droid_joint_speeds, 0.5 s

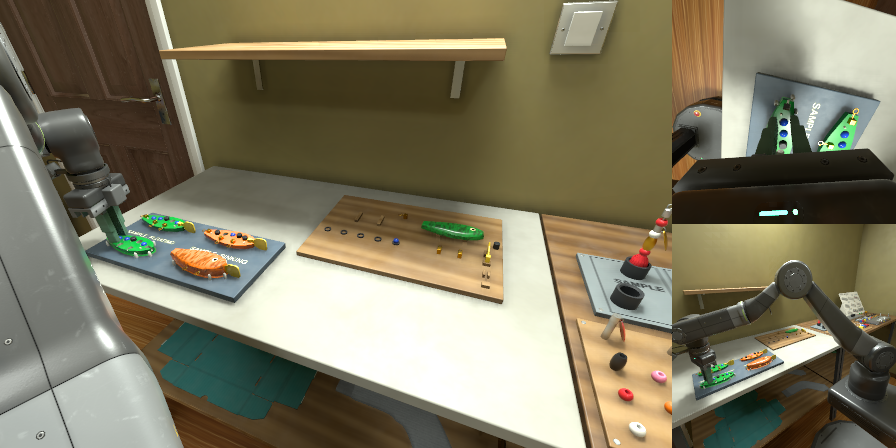R joints -62 56 47 0 77 -45, 434 560 43, 0 0 -100, 96 29 0, 17. Torso joints 338. Base. Camera 67 -121 421, 78 34 -53, 38 -93 -3

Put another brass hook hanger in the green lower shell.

[0.05, -0.08, 0.05, 0.00, 0.03, -0.05, 0.82, 0.000, 0.000, 0.000, 0.000]
